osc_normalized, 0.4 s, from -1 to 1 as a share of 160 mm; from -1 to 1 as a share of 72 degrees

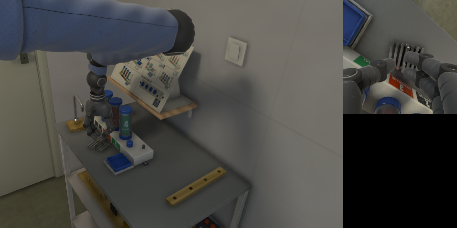R 743 -88 73, 0 0 -100, -8 100 0, 13, tips 0 -19 176, 15 17 178, -15 17 178. Base. Camera -124 -708 814, 81 28 -51, 37 -92 8

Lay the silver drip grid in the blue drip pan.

[0.053, 0.058, 0.003, 0.003, 0.003, -0.091, 0.83, 0.000, 0.000, 0.000, 0.000, 0.000, 0.000, 0.000, 0.000, 0.000, 0.000, 0.000, 0.000]
